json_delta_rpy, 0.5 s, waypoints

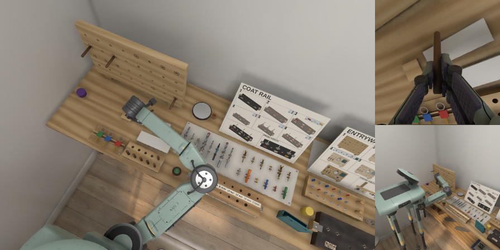R 717 223 127, 30 13 -95, -39 -89 -24, 10. Base. Camera 358 -109 1100, 39 12 -92, 43 -90 7

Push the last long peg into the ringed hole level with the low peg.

{"arm": {"position": {"x": 71.8, "y": 35.8, "z": 1.5}, "rotation": {"roll": -21.7, "pitch": -21.8, "yaw": 22.0}, "grip": 0.00}}
